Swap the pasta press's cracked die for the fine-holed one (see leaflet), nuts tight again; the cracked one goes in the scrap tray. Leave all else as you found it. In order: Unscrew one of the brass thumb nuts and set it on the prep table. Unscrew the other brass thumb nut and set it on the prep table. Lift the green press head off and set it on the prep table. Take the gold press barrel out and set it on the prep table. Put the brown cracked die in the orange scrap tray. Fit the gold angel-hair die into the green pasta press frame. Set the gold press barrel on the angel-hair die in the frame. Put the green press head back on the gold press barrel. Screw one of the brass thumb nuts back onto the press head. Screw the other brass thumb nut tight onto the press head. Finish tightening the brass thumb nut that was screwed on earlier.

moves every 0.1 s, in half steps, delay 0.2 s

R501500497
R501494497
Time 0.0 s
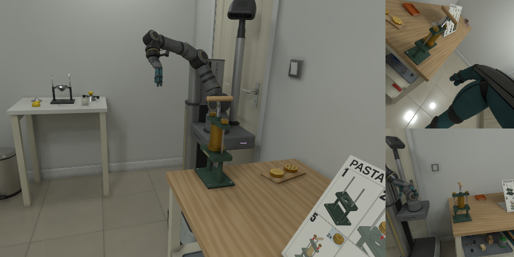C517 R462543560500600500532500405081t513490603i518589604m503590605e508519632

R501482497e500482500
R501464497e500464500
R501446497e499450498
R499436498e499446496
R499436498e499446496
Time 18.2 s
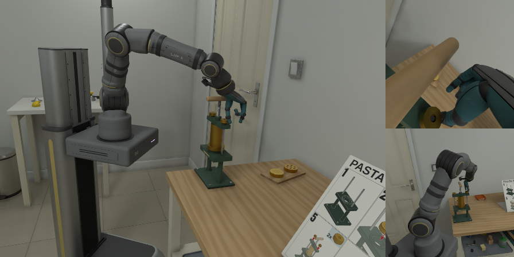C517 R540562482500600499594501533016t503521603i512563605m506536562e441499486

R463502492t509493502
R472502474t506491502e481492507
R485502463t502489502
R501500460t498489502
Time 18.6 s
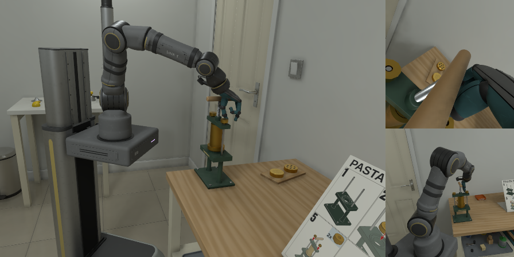C517 R536562485500600499594500533011t515526603i512563605m506536562e438497489

R517500464t495490501
R528500471t493493500
R537500485
R539500503t490506500
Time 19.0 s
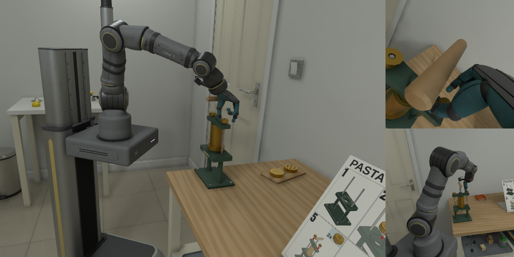C517 R534562481499600500594501533025t523512605i512563605m506536562e437497487

R533500520t489513500
R522500533t492518499
R506500540t499521499
R489500540t506518499
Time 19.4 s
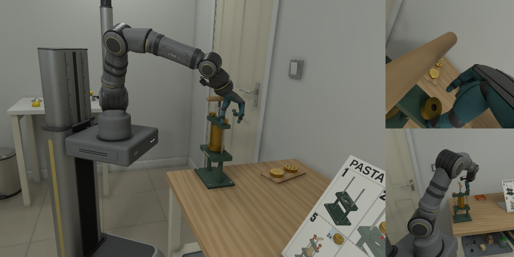C517 R539562479499600500594501533036t509501604i512563605m506536562e441500485

R473500531t510512500
R465500514t511504501
R466500493t509498502
R472500474t506494502
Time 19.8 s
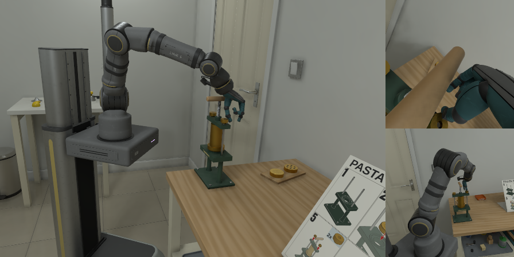C517 R539562485500600499594501534012t507525602i512563605m506536562e440498487

R485500463t502491502
R500500458t499489502
R516502462t495489501e516514480
R529502469t492490501e525516481
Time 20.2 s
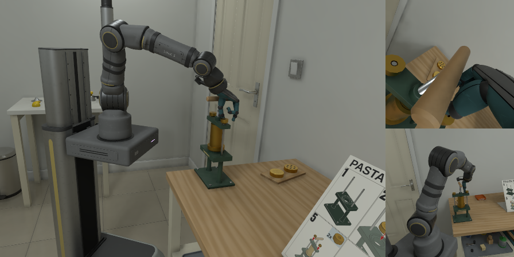C517 R534561483500600499594501533011t520526603i512563605m506536562e436496488

R536500483t487495500
R540500499t485503500
R535500515t485512500
R524500532t490518499
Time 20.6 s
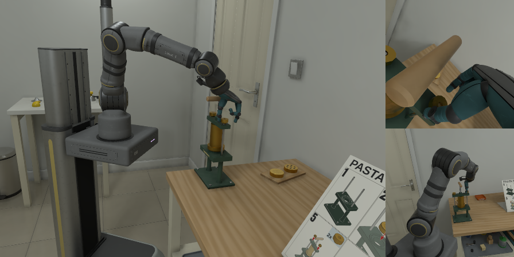C517 R537561479499600500594501533036t520501604i512563605m506536562e440499485

R505500539t499519499
R487500541t506516499
R472500529t510510500
R465500514t511503501
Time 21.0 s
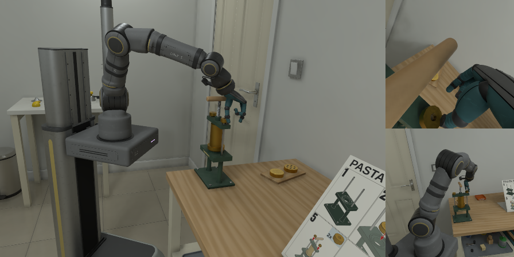C517 R540561482500600500594501533023t501514603i512563605m506536562e442499486

R466500493t510497502
R472502476t507492503
R485502463t504489503
R498502458t500487503
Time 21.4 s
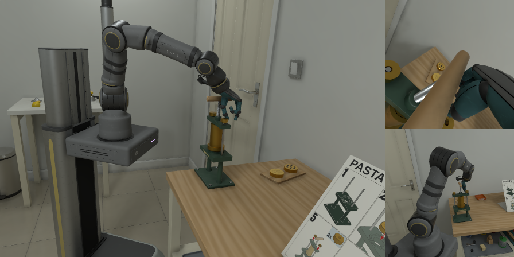C517 R536561485500600499594500533008t512529602i512563605m506536562e438496489

R514502461t496486502
R527502469t492488501
R536502483t487493500
R540502499t486502500
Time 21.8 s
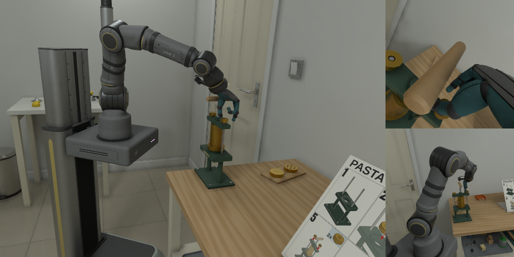C517 R534561481499600500594501533020t525517605i512563605m506536562e437497487

R535500515t487510500
R523500530t492517499
R505500539t498519499e501488521
R489498542t505518500e487482530
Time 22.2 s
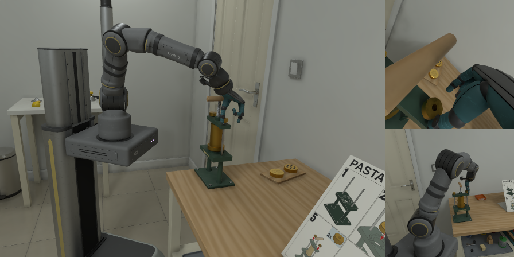C517 R539561479499600500594501533037t509500604i512563605m506536562e441500484

R473500533t511514500
R464500519t514507501
R464502494t512499502
R472502474t507495502
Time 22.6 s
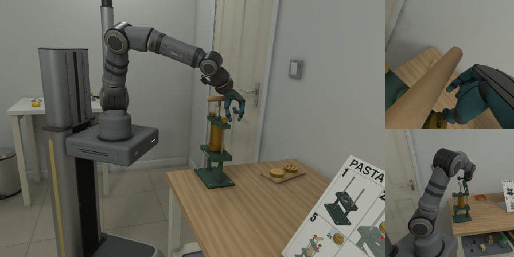C517 R539561485500600500594501534012t504525602i512563605m506536562e440498488

R488502460t504493502
R496500453t500492501
R493500467t497493501
R482500485t493496500
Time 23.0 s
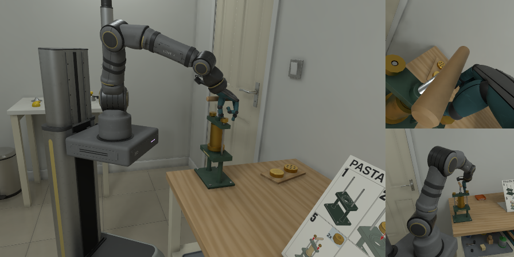C517 R534561483500600499594501533014t519523604i512563605m506536562e436496489

R483500500t492500500
hold
Rt498501500
hold
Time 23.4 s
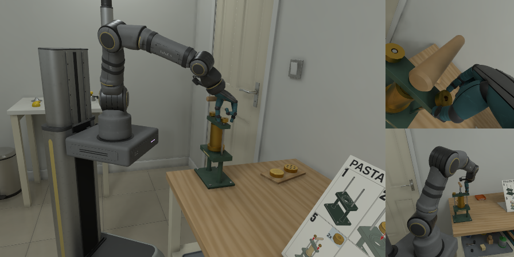C517 R532561479500600500594500533022t515515605i512563605m506536562e435496488

hold
R499498498502498499500t500506500i500494500
R499496498502496499500
R499496498502498499500t500505500i500494500
R500496500500502500500t500505500i500494500
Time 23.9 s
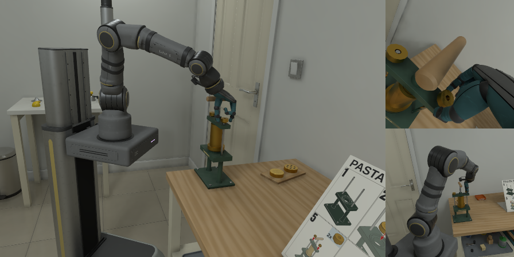C517 R531561479500600500594500533019t513517605i512561605m506536562e434496488

Rt500504499i501495499
Rt501510497i502489497m500500498
Rt501516495i503484495m500500497
Rt501516495i502484495
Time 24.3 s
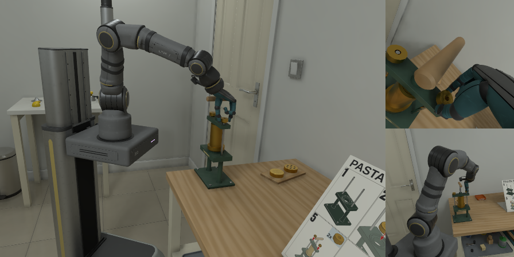C517 R531560479500600500594500533013t513521605i512557606m506536562e434496488

Rt501517495i502483494m500500497
hold
R500500500500494500500m500500497
R500500500500486500500
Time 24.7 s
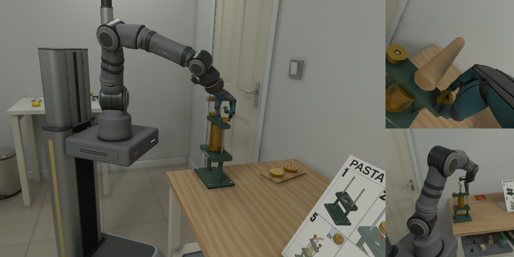C517 R531560479500600500594500533012t513522604i512556605m506537558e434496489

R499498498500474500500
R499498498500462500500m500500498e511520464
R499494498500456500500
R499486498502452499500
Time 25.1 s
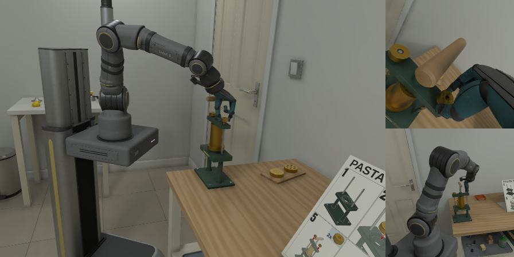C517 R531560479500600500592500539012t512522604i512556605m506537556e434497487

R507474491502458499500m500501498
R520460474500472500500
R533480456
R541526443500498500500
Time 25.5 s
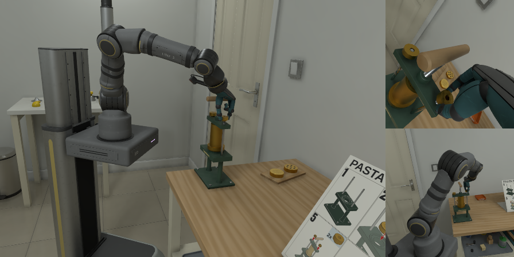C517 R531558479500600500578500562012t512522604i512556605m506537553e438503479

R539578442500504500500
R531614449500506500500
R522632460500508500500e526550465
R515640469500508500500e522548467
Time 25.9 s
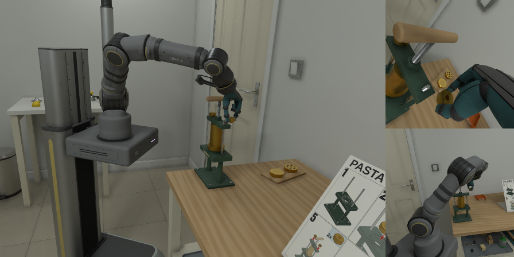C517 R538563470500600501577500564012t512522604i512556605m506538553e445511472

R510642473499508498500e521550469
R508642476499508498500
R507642478499508498500
R505642479498510501500
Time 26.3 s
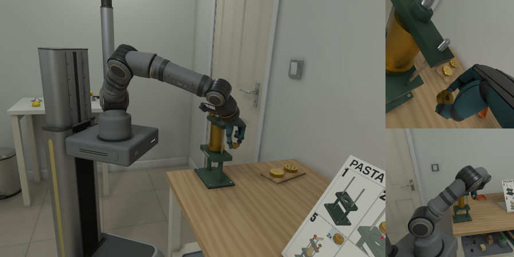C517 R540585465500600501579500561012t512522604i512556605m506538553e449519467

R505640483498508501500
R504632488
R502610493
R499580498
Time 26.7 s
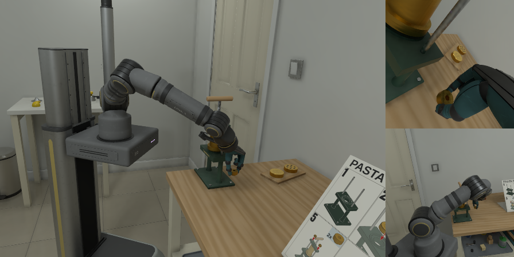C517 R541605462500600501582500558012t512522604i512556605m506538553e452528463

R499548498
hold
R500510500500502500500
R500502500
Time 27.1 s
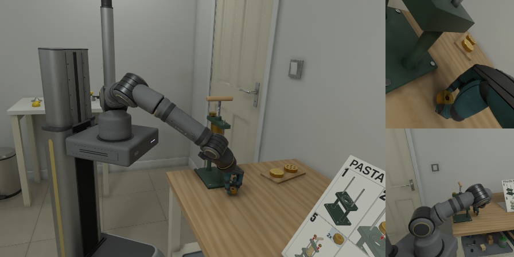C517 R541620461500600500582500557012t512522604i512556605m506538553e455537460

hold
hold
R500498500500498500500t501509498i501491498
Rt500499500i500499500
Ri500501500
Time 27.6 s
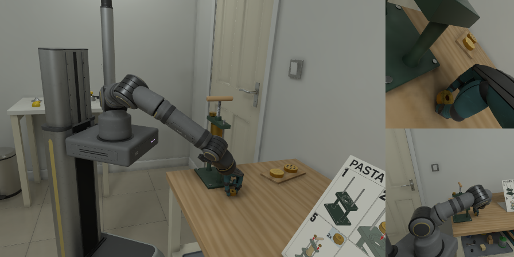C517 R541622461500600500583500556012t512522604i512556605m506538553e455538460

R500500500500500500500t500499500i500501500
Rt500499500i500502500
R500496500500502500500t500498500i500503500
R498472501t500491500i500508500m500499503
R496442499497502499500t500490500i500510500m500499506e489454510
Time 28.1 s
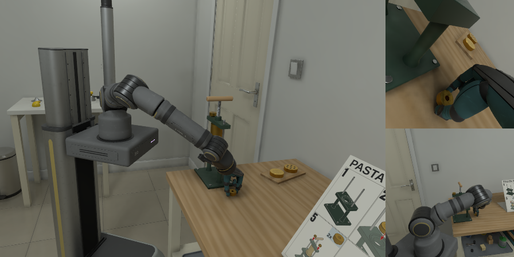C517 R541622461500600500582500557016t512520605i512558605m506538553e455538460

R476412498493508498500m500499506
R452394496485516499500m499500505
R427390496478524499500m499500504
R408394496473530501500
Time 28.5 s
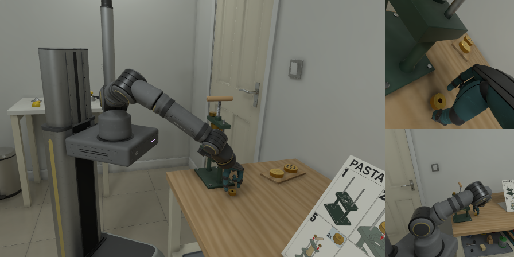C517 R541614461500600499583500555029t512511605i512568606m506536558e453532461

R399398495471534502500
R395400497468536501500
R397398502468536501500
R402400511468534501500e447400686
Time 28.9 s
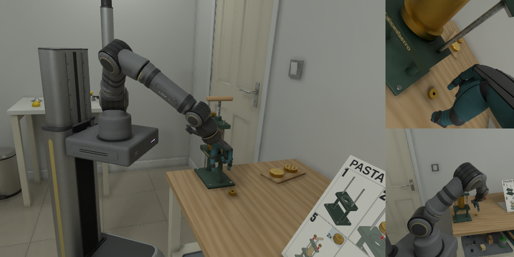C517 R528597460500599485591506542031t512509605i512569605m505536562e439510471

R420420520475528502500e480426698
R437448524481522507500e529458710
R455466524487518505500e558490702
R467468522488516502500e555510680
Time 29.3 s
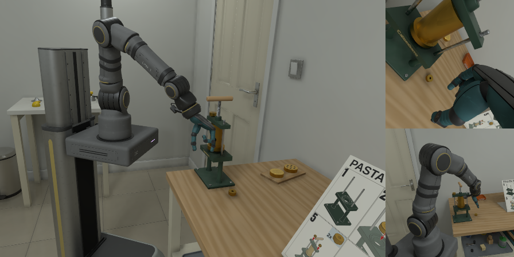C517 R512580460497595469597510522031t512509605i512569605m505536562e429492497

R473460524487514498500
R467444539483518500500
R458426561478522499500
R456414587474526499500
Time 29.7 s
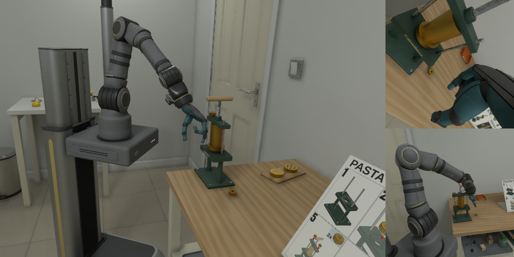C517 R505574464492592462598514512031t512509605i512569605m505536562e436492527

R461412605474528499500
R477418616472530499500e453652661
R497428620472534499500e461656624
R527446620470536500500
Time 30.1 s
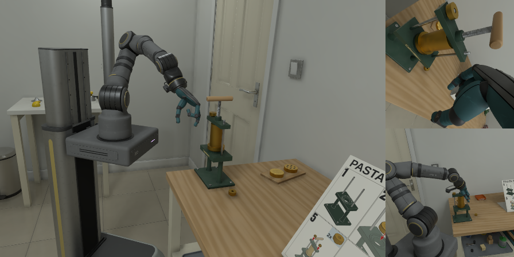C517 R498561475487587452599513497031t512509605i512569605m505536562e433506559

R555464614468538501500
R584486602468538501500
R607506587468538501500
R622522576470536500500
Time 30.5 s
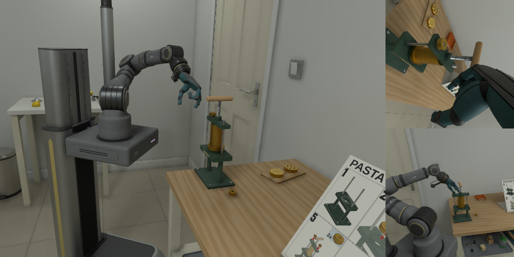C517 R500551495478578441597510477031t512509605i512569605m505536562e429531576

R626532564472532499500e607582486
R602542536477526500500
R566548507485518499500
R533540491492510501500
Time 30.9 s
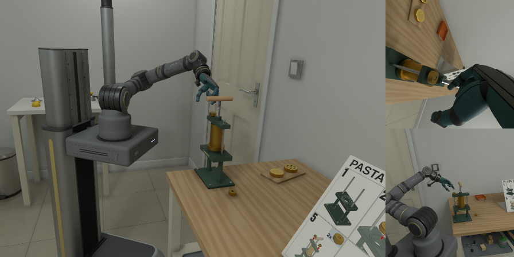C517 R517552508465567434590504457031t512509605i512569605m505536562e443546578

R513522489
hold
R501502496
hold
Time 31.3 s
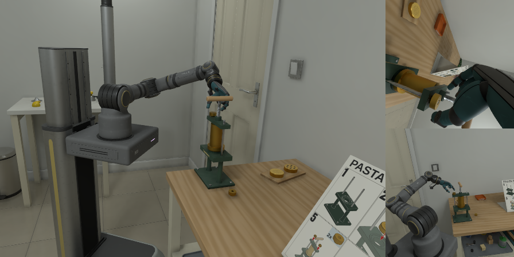C517 R525558509460562432586501449031t512509605i512569605m505536562e451553576

hold
hold
Re506520498
hold
R498504494t501505500i501495500
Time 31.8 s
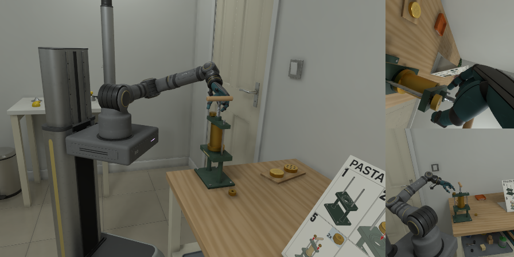C517 R525558509460562432586501449031t512509605i512569605m505536562e451553576

R495510485499500498500
R489518476t500505500i500495500e496524501
R486522473t500504500i500495500e496526499
R487520475t500504500i500495500
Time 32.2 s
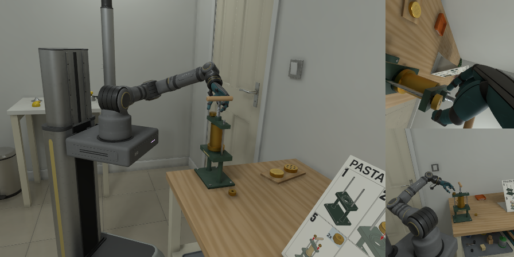C517 R525559509460562432586500449026t513512605i513566606m505536562e451556576

Rt500504500i500494500
Rt500504500i500494500
Rt500504500i500494500
Rt500505500i500499500
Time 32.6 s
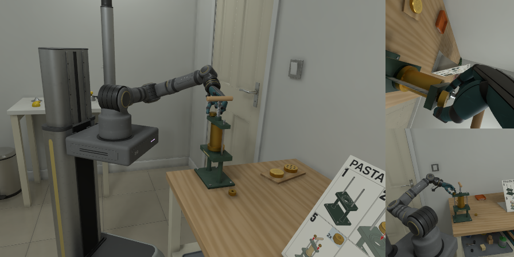C517 R523562505460562432586500449019t513517605i513560606m505536562e451559576

Rt500505500
Rt500501500i500496499
Rt501517495i503478493m500500499
R499500498500498500500t504535483i507462480m500500498
R497500499500490500500t507546470i511454466m500500497
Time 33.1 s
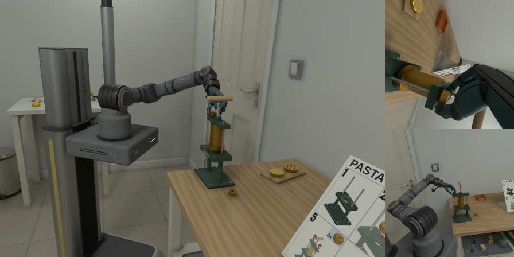C517 R523562505460562432586500449013t513521605i513558606m505536562e451559576

R497500499500480500500
R497500499500472500500t507545470i511454466m500500497
R497500499500468500500t507544471
R499500498500464500500m500500497
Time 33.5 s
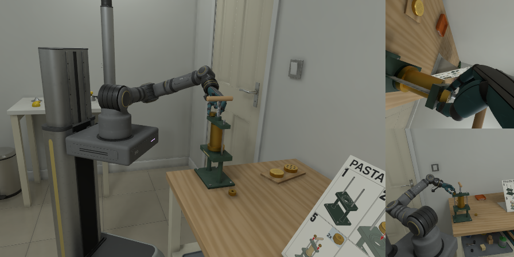C517 R523562505465562430589500455009t513525604i512557605m505536559e449559576

R499500498500462500500
R499500498500460500500t505541473i512451465m500500497
R500500500500456500500e447466512
R502500499499454498500
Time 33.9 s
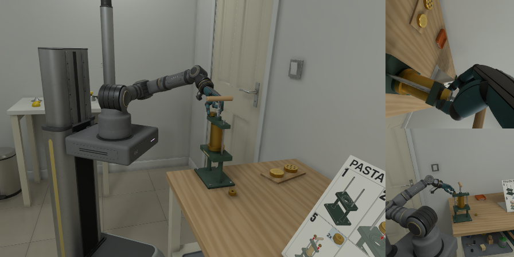C517 R522562505481562424597500475008t516527603i512559605m505536555e440555580

R502500499499452498500t502539474i512450463m500501499
R502500499499450498500
R502502499499458498500
R502500499499472498500
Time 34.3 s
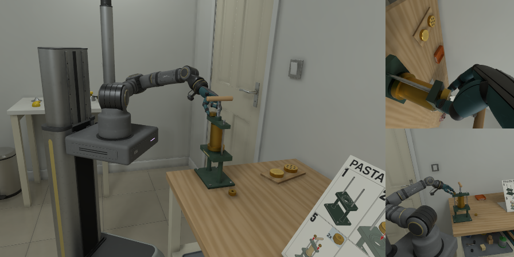C517 R522562505497562422600500497008t516527603i512559605m505537553e434549580

hold
hold
hold
hold
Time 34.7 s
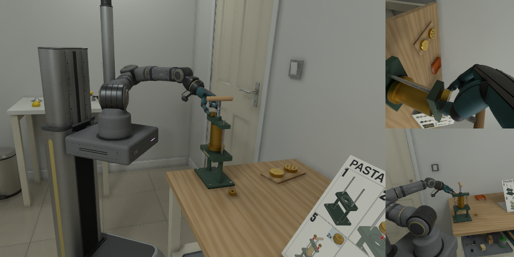C517 R522562505509562422599500512009t513526603i512558605m505537553e427539580

R501500497500500500500
hold
hold
hold
R501500497
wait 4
R504500499500498500500t501523490i505470488
R506498500500496500500t500499500i500499500
R506500500500498500500i499501500
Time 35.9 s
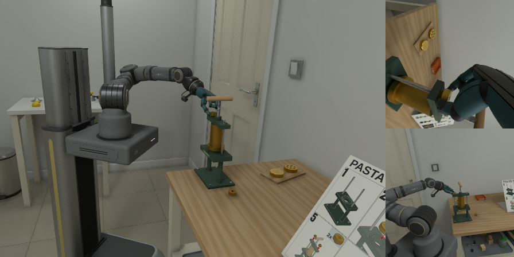C517 R522562505510562422599500512009t513527603i512559605m505537553e427539579

Rt500500499i499503500
Rt500501499i500503500
Rt500500499i500503500
R501498497509500501500t500494500i500503500m500499503
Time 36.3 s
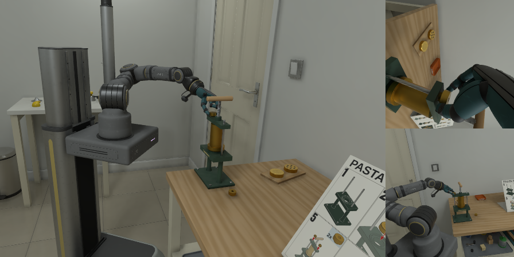C517 R522562505511561422599499513014t513522603i512561605m505537553e427538579

R501496497518500502500t500493501i500501500m500499506
R501496496529500505500i500499500m500499506
R502496493538500506500t500498501m500500505
R501496491542498506500m500501504
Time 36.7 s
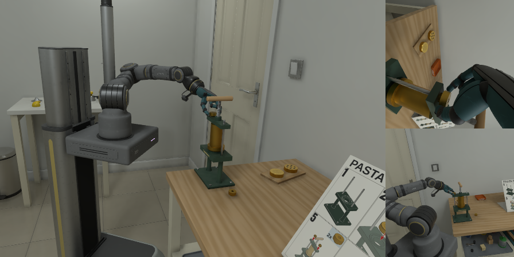C517 R522562505510564424599499513020t513518603i512564605m505536556e427536579

R501496491544498506500t500501500m500500502
R500496489544498506500t500501500m500500501
R501496491546498505500m500500501
R501496491547498507500e532436453
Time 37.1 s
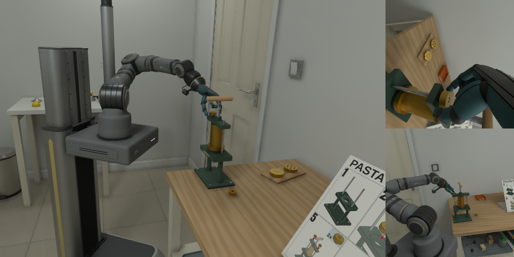C517 R522562505508579440599500513022t513515604i512563605m505536562e431525574

R501498491547498507500
R503498490547498507500
R503498490546498505500
R500498489546498505500
